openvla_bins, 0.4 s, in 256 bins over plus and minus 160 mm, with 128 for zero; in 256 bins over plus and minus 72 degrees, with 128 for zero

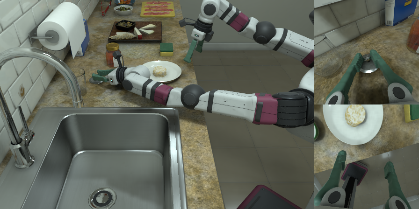R 151 -210 1165, -21 71 67, 51 -50 70, 100. L -246 -123 1170, -86 -6 51, 46 -52 72, 20. Camera 1522, 0 -81 -58

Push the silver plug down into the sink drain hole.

128 128 128 128 128 128 255 128 128 128 128 129 127 44
